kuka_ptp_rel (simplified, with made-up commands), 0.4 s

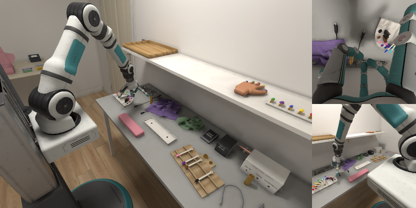R joints -24 35 108 2 18 -25, 597 240 141, 29 14 -95, 65 70 30, 14, tips 0 -15 133, 112 -36 130, 9 12 133, -9 12 133, -112 -36 130. Torso joints 749. Base. Camera 17 -599 745, 58 59 -57, 73 -68 4

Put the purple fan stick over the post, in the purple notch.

PTP_REL {A1 8.45, A2 -5.18, A3 8.22, A4 -1.80, A5 -3.52, A6 16.16}
GRIP(14.7)
